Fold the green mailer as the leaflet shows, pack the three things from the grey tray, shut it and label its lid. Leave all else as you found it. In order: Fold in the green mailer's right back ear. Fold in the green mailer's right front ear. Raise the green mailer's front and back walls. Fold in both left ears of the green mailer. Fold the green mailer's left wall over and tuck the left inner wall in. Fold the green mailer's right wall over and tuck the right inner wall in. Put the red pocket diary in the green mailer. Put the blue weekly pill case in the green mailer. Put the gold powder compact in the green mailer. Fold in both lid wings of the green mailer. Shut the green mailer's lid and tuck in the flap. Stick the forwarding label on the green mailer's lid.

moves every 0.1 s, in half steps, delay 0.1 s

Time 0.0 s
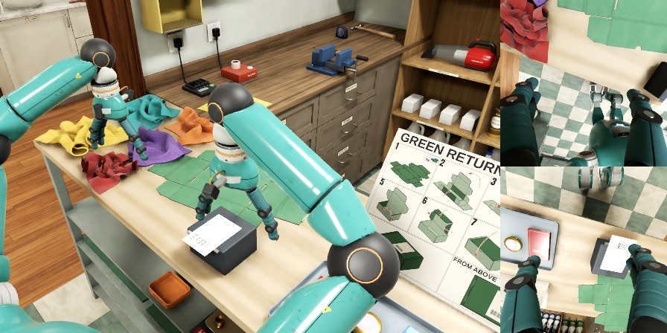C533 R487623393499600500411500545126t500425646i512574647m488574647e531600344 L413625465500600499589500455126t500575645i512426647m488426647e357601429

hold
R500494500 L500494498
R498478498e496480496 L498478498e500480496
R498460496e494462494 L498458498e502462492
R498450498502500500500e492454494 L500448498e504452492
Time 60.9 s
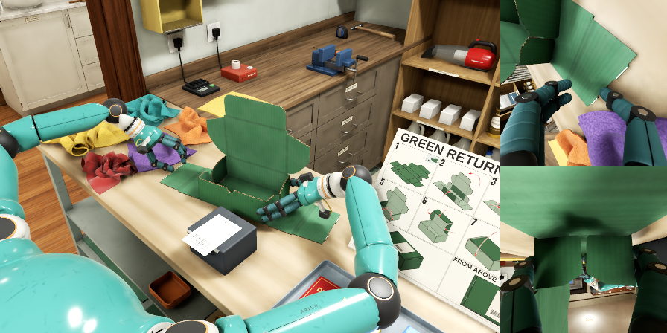C533 R511664460426553542450500413126t500422643i512577644m488579643e546643363 L437664508567575500425567502042t500533647i512475647m488475647e337622465

Ri500499501 L510492490t500500501
Rt500502501i500497501m500498501 L510484492t500497500
Ri500496502 L510474494t500494499
Rt500506502i500495502m500495502 L512464492t500491498
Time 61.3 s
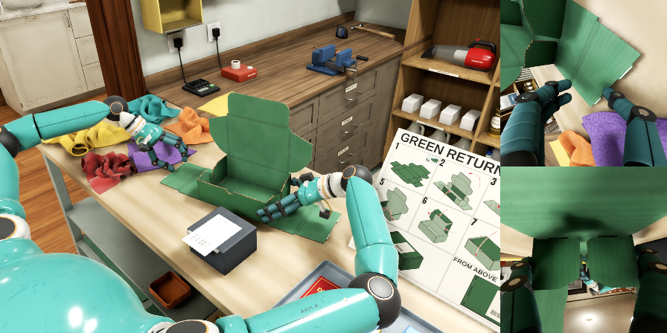C533 R511664461426553542450500413126t500418642i512579644m488583641e546643363 L438661507566575499425566502046t500538648i512475647m488475647e337621465

Rt500508504i500492503m500493503 L520456488t500489498
Rt500513506i500488505m500489505 L526452484t500488497
Rt500520507i500482506m500484506 L532468482500512500500t500488497
Rt500520507i500482506m500485506 L538488484500526502500t500489498
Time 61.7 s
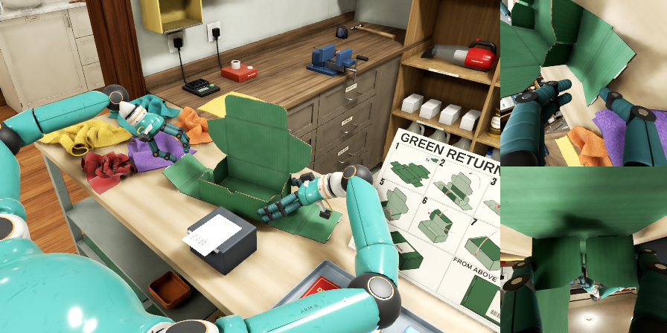C533 R512664460426553542450500413126t500422644i512577645m488578643e546643362 L441652505566575498425566503039t500531646i512475647m488475647e339619465

Ri500484506 L534504486498528502500t500492499
Rt500511504i500489504m500494503 L528512486498522502500e534504512
Rt500507503i500491503m500497502 L524520488500518502500e530500510
Rt500505502i500493503m500498501 L522524488500518502500t500505502
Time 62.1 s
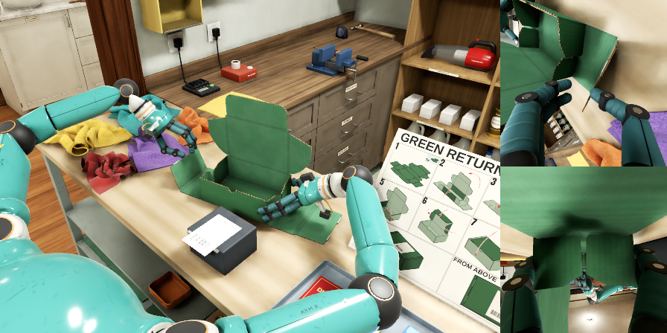C533 R511664460427553543449500414126t500423644i512577645m488577644e546643362 L447651502564576487426565516027t500518643i512475647m488475647e347619468

Rt500503502i500494503m500498502 L514512492500512500500t500504501
Ri500495502m500499501 Lt500504501
Rt500503502i500496502 Lt500503501
Rt500503501i500497501 Lt500502501
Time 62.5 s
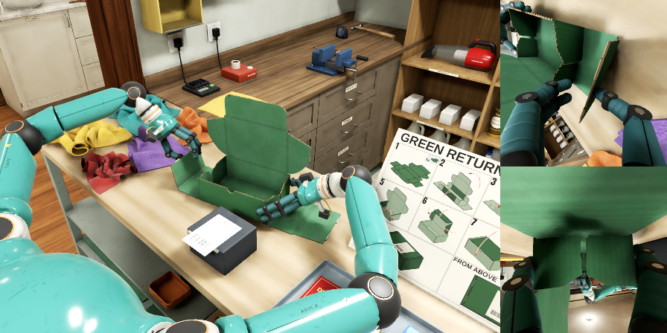C533 R511664461426553542450500413126t500421643i512577645m488580644e546643363 L449654500562576482427565522033t500525645i512475647m488475647e351620470

Rm500499500 Lt500502501
Ri500498501
hold
Ri500498501
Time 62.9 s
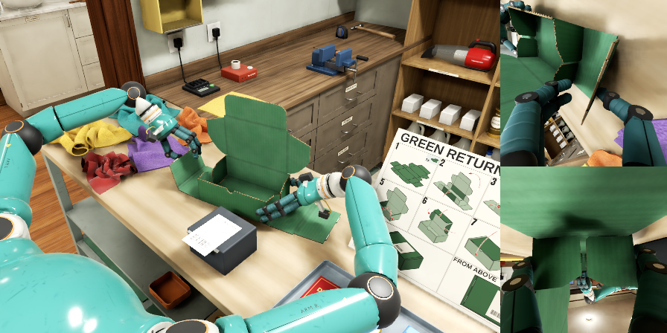C533 R511664461426553542450500413126t500421643i512578645m488581643e546643363 L449654500562576482427565521036t500528646i512475647m488475647e351620470

Rt500502501 Lt500499499
Lt500498499i500505500m500505500
Rt500503502i500496502
Rt500505502i500495502m500497502 Lt500499500i500505500m500505500
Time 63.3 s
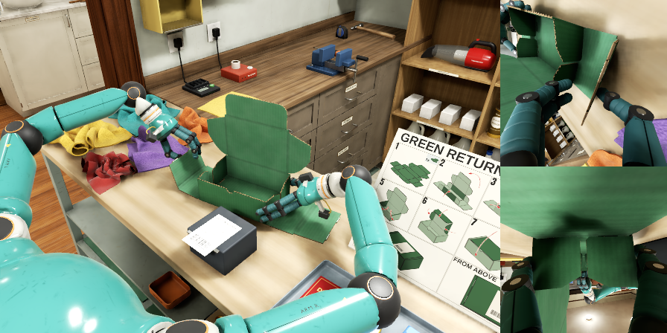C533 R511664461426553542450500413126t500420643i512579645m488581643e546643363 L449654500562576482427565521034t500528646i512477647m488477647e351620470

Rm500496502 Li500505500m500505500
Ri500496501 Li500505500m500505500
Ri500495502 Li500505500m500505500
Rt500504502i500494502m500496502 Li500505500m500505500
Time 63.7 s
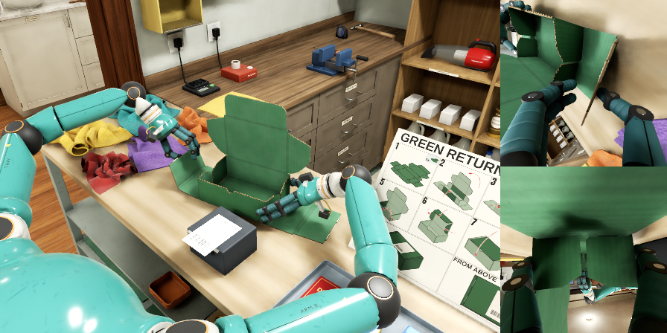C533 R511664461426553542450500413126t500421643i512578645m488581643e546643363 L449654500562576482427565521028t500528646i512483647m488483647e351620470

Rt500506503i500493503m500494503 Li500505500m500505500
Li500505500m500505500
Ri500494502m500496502 Li500505500m500505500
Rt500505502i500495502m500498501 Li500505500m500505500
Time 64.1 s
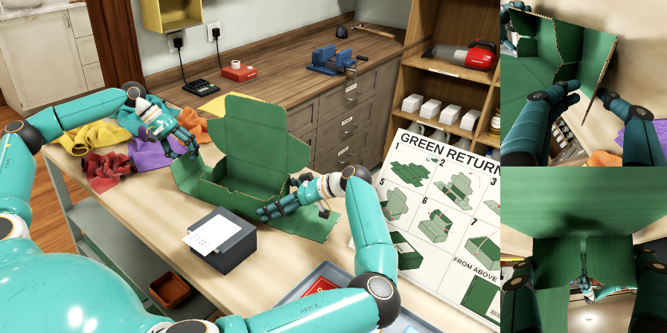C533 R511664461426553542450500413126t500421643i512577645m488579644e546643363 L449654500562576482427565521023t500528646i512488647m488488647e351620470

Rt500504502i500496502 Li500506500m500505500
Rt500503502i500497502m500499501 Li500506500m500505500
Rt500502501i500497501 Lt500495498i500503498m500503498
Ri500497501m500498501 Lt500485495i500508495m500508495
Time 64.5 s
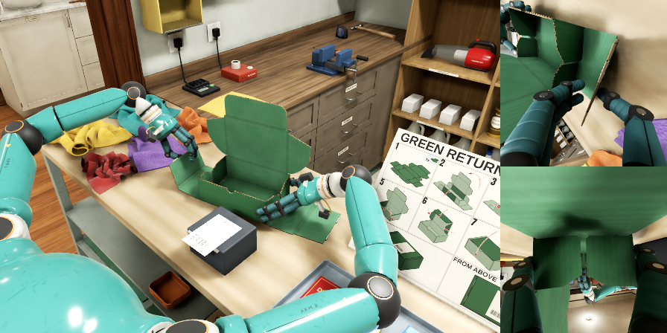C533 R511664461426553542450500413126t500421643i512578645m488581643e546643363 L449654500562576482427565521017t500528646i512495647m488494647e351620470

Lt500476491i500514492m500514492
Ri500498501 Lt500475489i500516491m500516491
Rm500498501 Lt500484493i500509495m500513493
L500500500500500502500t500481492i500511495m500518491
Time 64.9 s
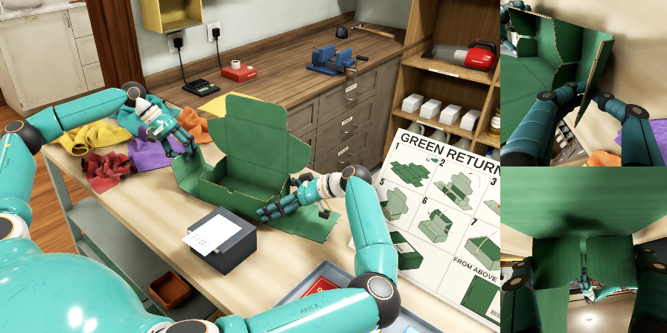C533 R511664461426553542450500413126t500420643i512578645m488581643e546643363 L449654501562576482427565522000t500517642i512503642m488498644e351620470

L494500498502500508500
L496494494504500514500t500480491
Ri500498501 L512478488504498518500t500479491i500511494m500518491
L528464482506498520500
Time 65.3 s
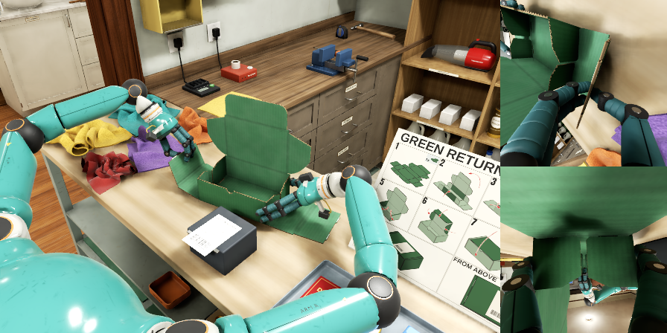C533 R511664461426553542451500413126t500420643i512579644m488582643e546643363 L448653500556581484422559523000t500517643i512504642m488499644e352619470

L538462478506500524500
Ri500497501m500496502 L542466476506500526500
Ri500496502m500494503 L546470474508498528500
Rt500505502i500495502 L550474472508498530500
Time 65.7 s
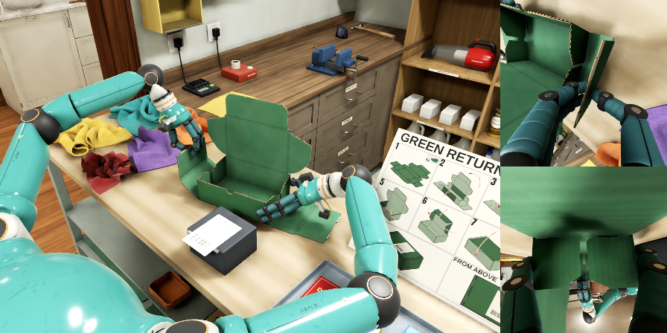C533 R511664461426553542451500413126t500420643i512579644m488583642e546643363 L455646496541590488413543526000t500517643i512503643m488499645e364612470

Rt500506503i500494503m500492504 L552482470508498530500i500512493m500519489e594462482
Rt500507504i500493503m500492504 L552490470508498530500e600464476
Rt500507503i500493503m500492503 L552494472508498532500
Rt500505502i500495502m500495502 L540498478506498524500
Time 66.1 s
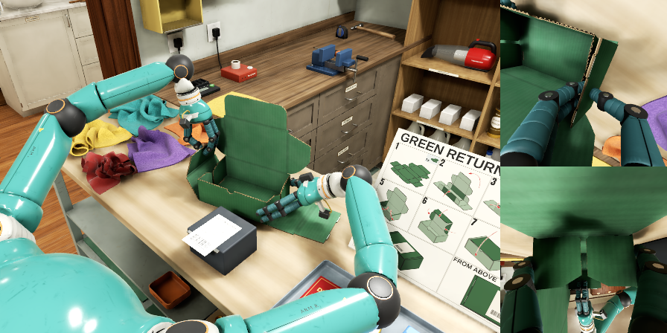C533 R511664460426553542451500413126t500421644i512578645m488580643e546643363 L465642490520598495406521528000t500516643i512503644m488498645e383604466

Rm500497501 L500504500500500498500i500514491m500521488
Rt500503501i500496501m500499500 L460510522492500476500
Rt500502501i500497501 L442516532488498468500
Rm500499501 L444522532490498470500
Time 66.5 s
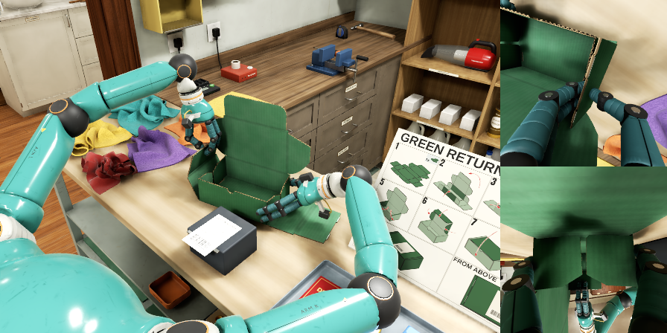C533 R511664461426553542451500413126t500422643i512578645m488580643e546643363 L463642491524597494407525528000t500516643i512503644m488498645e385604466

L448526530490500474500e408530514
Ri500497501 L454524526492500478500
L474516514
Rt500502501i500498501
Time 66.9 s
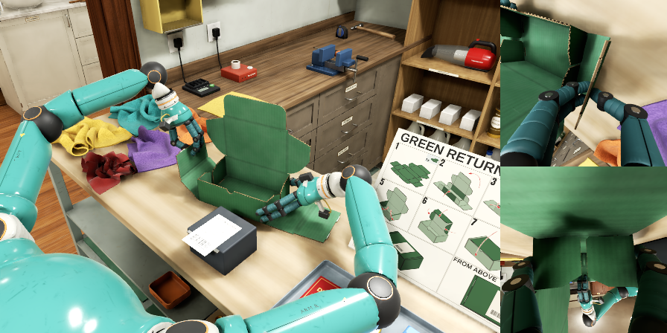C533 R511664461426553542451500413126t500421643i512578644m488581643e546643363 L453647497540591489413542526000t500516643i512504643m488499645e366610469

hold
Rt500503502i500496502
Rt500504502i500495502
Ri500496502 L500500500t500487495i500508496m500513493
L500500502t500497499i500502499m500503499
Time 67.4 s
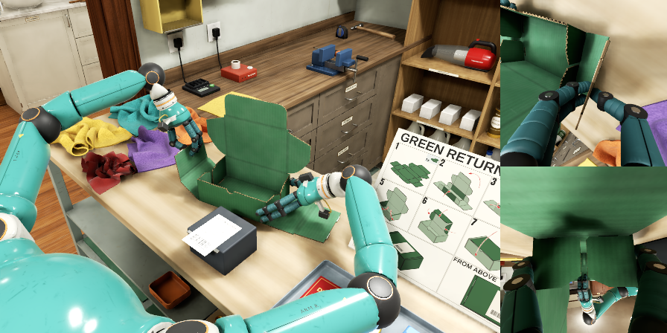C533 R511664461426553542451500413126t500420643i512578644m488582643e546643363 L453647497540591488413542526000t500516643i512504643m488499645e365611469

Ri500495502m500496502 L498498502t500501500i500499500m500499500
Ri500496502 L498496502t500502500i500498500m500498500
L496494502t500503500i500496500m500497500
L496494502t500505500i500492500m500493500
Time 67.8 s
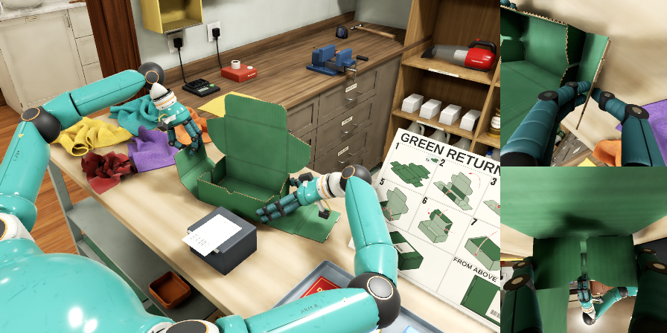C533 R511664461426553542451500413126t500420643i512578644m488582643e546643363 L453646497540591488413542526002t500519644i512502643m488498645e365611469

L494490504500500498500t500514501i500478502m500479501
Ri500497501m500497501 L492472504498500492500i500477503m500480501
Rt500503501 L488456506496500486500t500510501i500482503
L486452508494500484500i500490501m500493500
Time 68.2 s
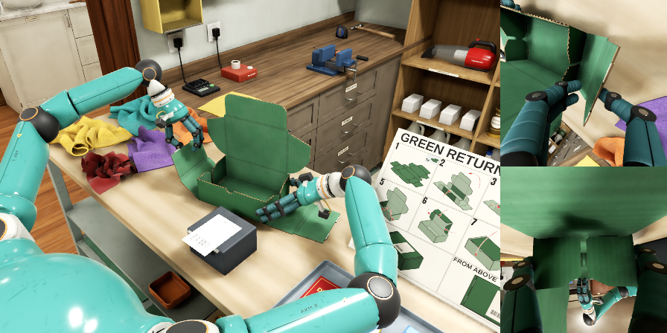C533 R511664461426553542450500413126t500420643i512578645m488581643e546643363 L452643498543590488414544525030t500530644i512485645m488482646e363610469

Ri500496502 L488458506496500486500t500502501i500495501
Rt500505502i500494502m500496502 L494476504498500492500t500500501
Rt500507504i500493503m500495503 L498492502t500497500
Rt500506503 L500500500t500495500
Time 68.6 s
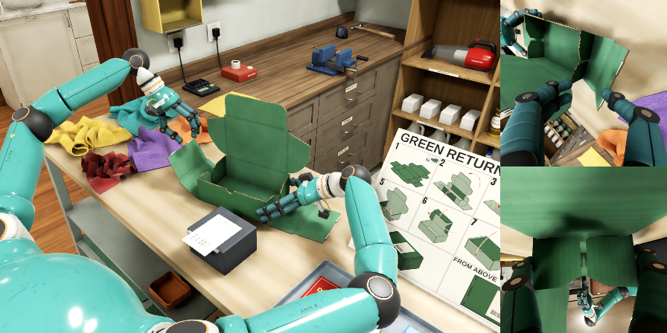C533 R511664461426553542450500413126t500421643i512578645m488581643e546643363 L449635499551585485419553524043t500535645i512475647m488475646e360610469

Ri500495502 Lt500494500
Rt500505502i500496502m500496502 Lt500494500
Rt500504501m500497501
Rt500503501i500496501 Lt500497500i500499500m500509502
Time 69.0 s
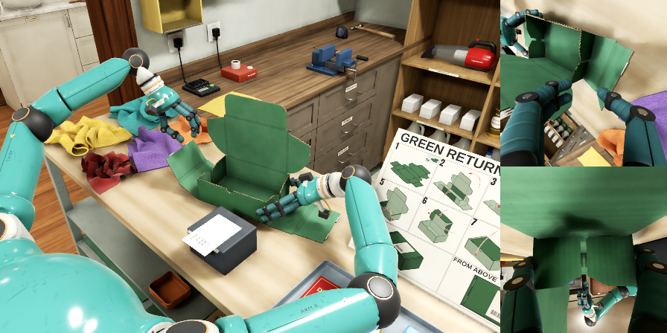C533 R511664461426553542450500413126t500421643i512578645m488581643e546643363 L449635499551585485419553524037t500529645i512475647m488475646e360610469

Ri500497501 Lm500519494
Rm500498501 Lm500519494
Ri500496502 Lm500518492
Rt500504502 Lm500517491
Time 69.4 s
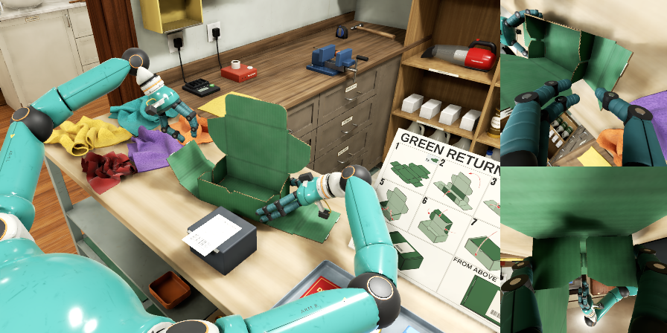C533 R511664461426553542450500413126t500421643i512578645m488580643e546643363 L449635499551585485419553524027t500526645i512474647m488490643e360610469

Rm500497501 Lm500516490
Rt500503502i500497501 Lm500515489
Rm500498501 Lm500514488
Lm500512488
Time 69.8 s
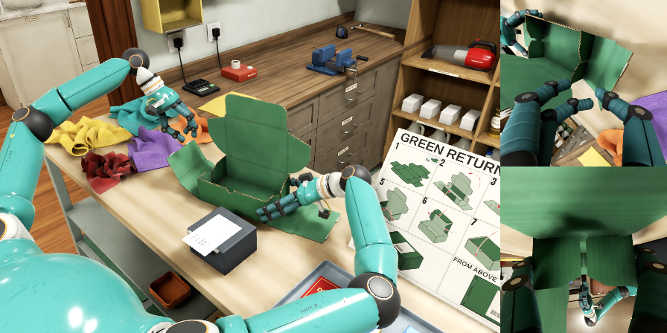C533 R511664461426553542450500413126t500420643i512578645m488580643e546643363 L449635499551585485419553524017t500526645i512474647m488509632e360610469

Lm500508490
Lm500505492
Ri500498501 Lm500503493
Lm500502493
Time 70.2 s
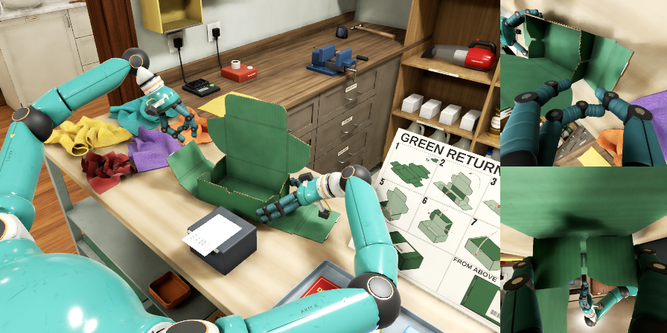C533 R511664461426553542450500413126t500420643i512578644m488581643e546643363 L449635499551585485419553524011t500526645i512474647m488521620e360610469

Rt500503501m500498501 L490508506498496494500m500501493
L466524518496488484500m500501494
L444538530494484474500m500500494e408530488
Rt500504502i500495502m500497502 L438542534494482470500t500498499m500500494
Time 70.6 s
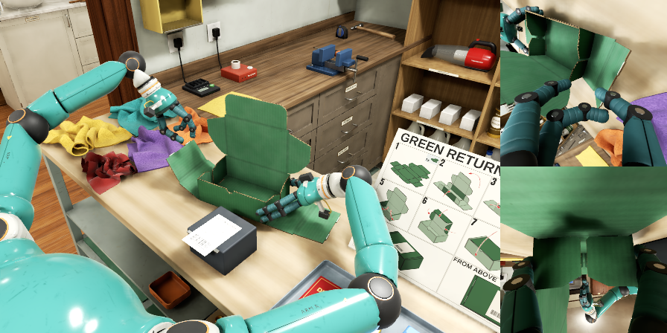C533 R511664461426553542450500413126t500420643i512578644m488581643e546643363 L447637501556582486421557520010t500525645i512474647m488523611e355612468

Rt500505502i500494502m500496502 L444548530496482472500t500497499m500500494
L456556524500486476500t500497498m500500494
Ri500496502 L470564518502492478500t500497498m500499494
Rt500505503i500495502 L486572508506498482500t500497498m500499494
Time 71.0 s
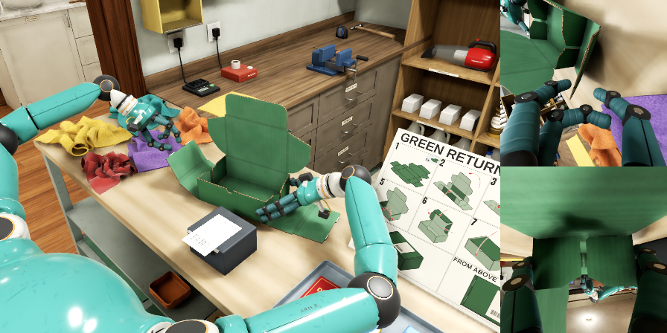C533 R511664461426553542450500413126t500421643i512577645m488581643e546643363 L435647507572569493432573509008t500523644i512474647m488523603e336619464

Rt500506503i500494503m500495502 L506572498508500488500t500497498
Ri500494502m500496502 L524568488508500492500t500497498
Rt500505503i500496502 L536548480506500494500t500498498
Rt500504502m500498501 L540514476504500496500e508500504
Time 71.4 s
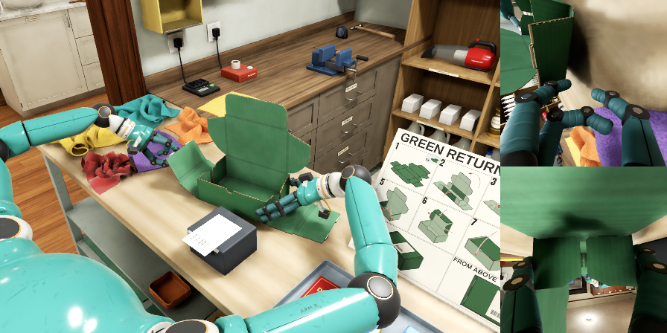C533 R511664461426553542450500413126t500420643i512578645m488580643e546643363 L436662508579561497440579512005t500519641i512474647m488522598e331625462

Ri500497501 L540486476504500496500e514490506
Rt500504501 L538472478504500494500
Ri500497501 L534470480504500494500
L534466482506500494500i500499500
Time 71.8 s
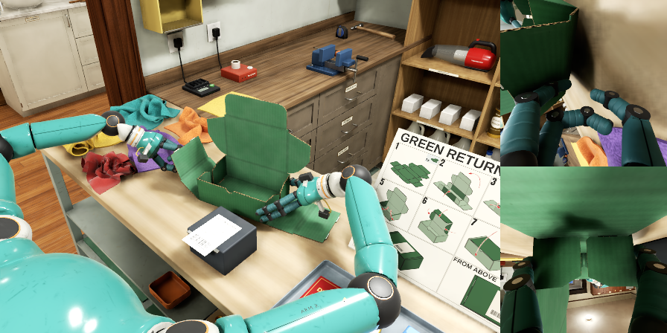C533 R511664461426553542450500413126t500420643i512578644m488581643e546643363 L444661503581558499443581515003t500518640i512474647m488522597e333624464

Rt500505502i500495502m500496502 L536468480508502494500
Rt500507504i500493503m500494503 L538476478506502494500
L540482476506500496500i500498500
Rt500507503i500493503 L542488476506500496500
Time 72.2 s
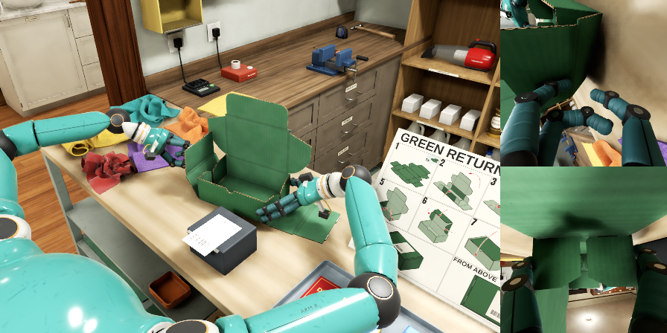C533 R511664461426553542450500413126t500421643i512578645m488581643e546643363 L452655498584554501446582519003t500518640i512474646m488522597e336623465

Rt500505502i500495502m500497501 L546492474506500498500i500496501
Rt500504502i500496502m500498501 L544496474506498500500i500495502e528482508
Rt500503501m500499500 L544504474506498504500i500493502
Rt500503501i500497501 L540514474504498512500
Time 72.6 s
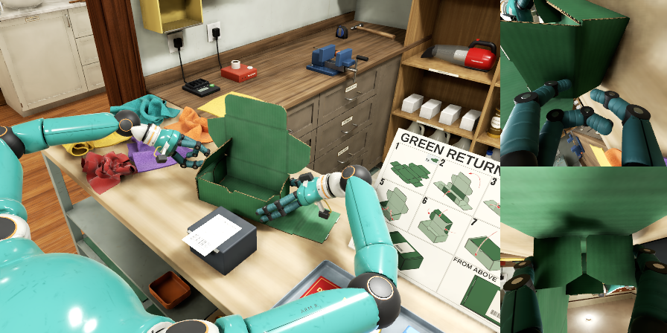C533 R511664461426553542450500413126t500421644i512577645m488579644e546643363 L461653493585553504447582522003t500518640i512474646m488522597e341621467

Rt500502501m500499500 L534526476502496526500
Ri500498501 L520528482502490540500i500502500
L508524486504488550500t500498498i500510499
Ri500498501m500499501 L506520486506488554500t500497497i500511499e580452502
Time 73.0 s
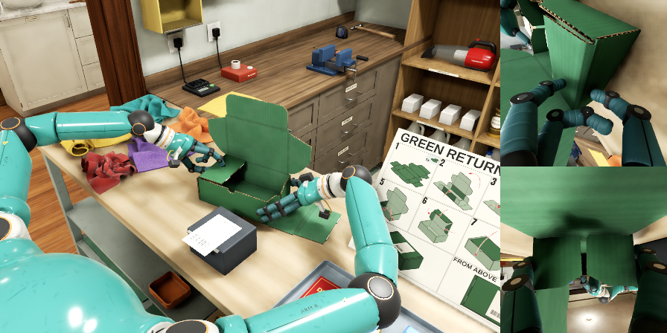C533 R511664461426553542450500413126t500420643i512578644m488580643e546643363 L467656489574566508434571522008t500519640i512466648m488522597e350616469

L506514488506486556500t500498497
L506508492504486556500t500498497i500508499
L506506498504486556500t500496497
L506502502504488556500t500494496
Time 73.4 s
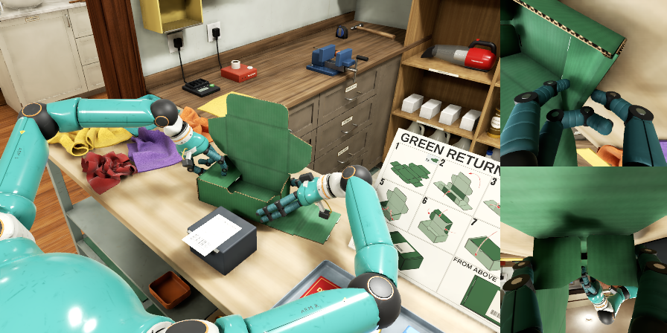C533 R511664461426553542450500413126t500420643i512579644m488581643e546643363 L468659487542589517410540517004t500519638i512473647m488522597e368607468

L506500502504486556500
L506498502504486556500e620480462
L506498500504490546500
L504498498502494524500
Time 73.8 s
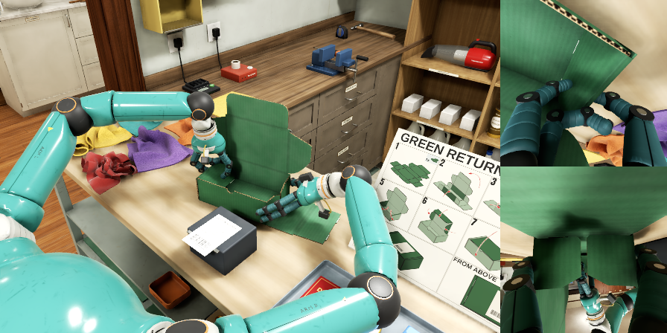C533 R511664461426553542450500413126t500420643i512579644m488581643e546643363 L468659487502598522400501509002t500517636i512476647m488522597e392602463

hold
L500500500500500502500t500499504
Lt500498504m500499501
Lt500495503
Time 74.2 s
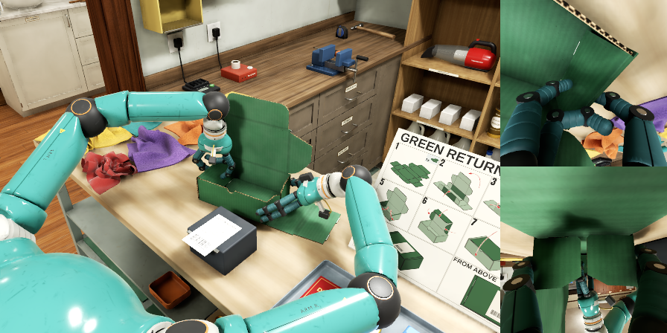C533 R511664461426553542450500413126t500420643i512579644m488581643e546643363 L468659487492597523401490506002t500518637i512476647m488522597e399601460

Lt500493499
Lt500496499i500503500
Lt500501499i500514498
Lt500504498m500501500
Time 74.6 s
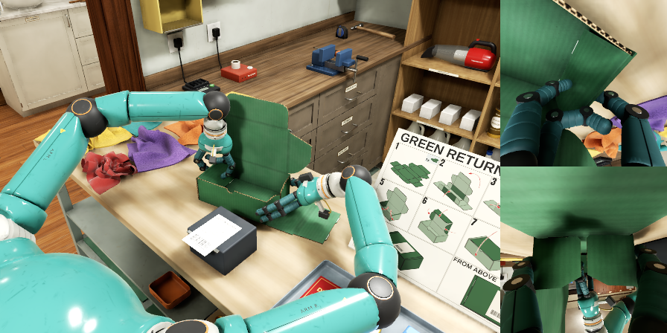C533 R511664461426553542450500413126t500420643i512579644m488581643e546643363 L468659487491597523401490506003t500518641i512475647m488521598e399601460

Lt500506498
Lt500505497
L498502500t500500497
Lt500493496
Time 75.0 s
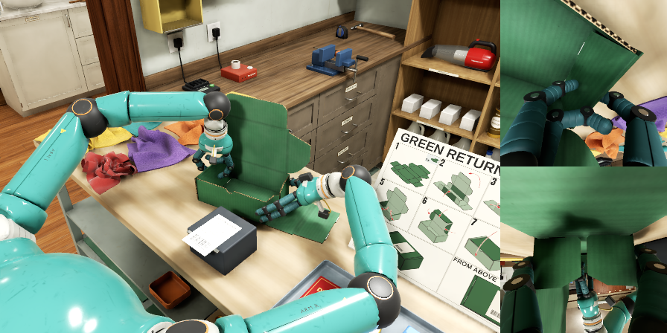C533 R511664461426553542450500413126t500420643i512579644m488581643e546643363 L469659487492597523401490507004t500525639i512485646m488522598e399601460

hold
hold
Lm500499499
hold
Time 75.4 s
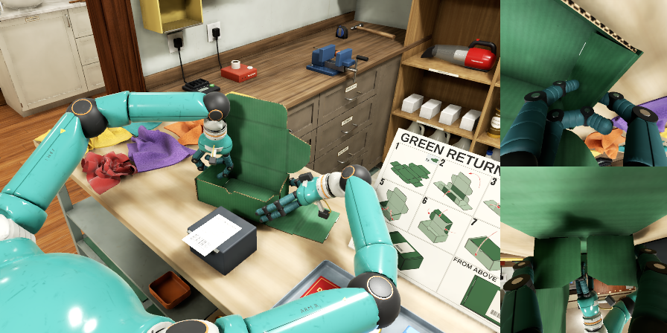C533 R511664461426553542450500413126t500420643i512579644m488581643e546643363 L468659487491597523401490506002t500522637i512485646m488522598e399601460

hold
hold
Lt500494502i500514495
Lt500491502i500518492m500501501
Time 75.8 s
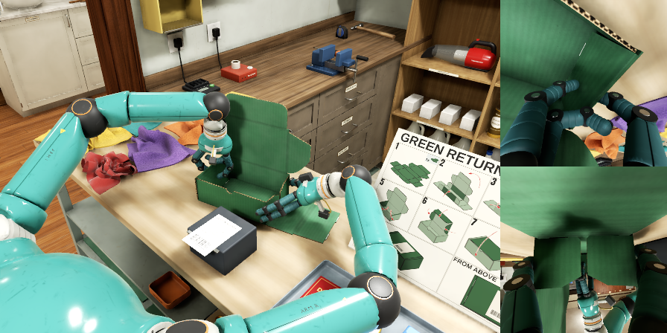C533 R511664461426553542450500413126t500420643i512579644m488581643e546643363 L468659487491597523401490506002t500522637i512485646m488521597e399601460

hold
Lt500493499i499508496
Li499502500
Li498499501
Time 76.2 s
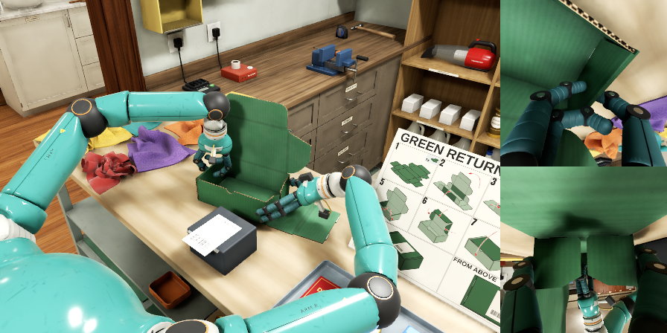C533 R511664461426553542450500413126t500420643i512579644m488581643e546643363 L468659487491597523401490506000t500518640i512496642m488522598e399601460

Li498499501
hold
hold
hold
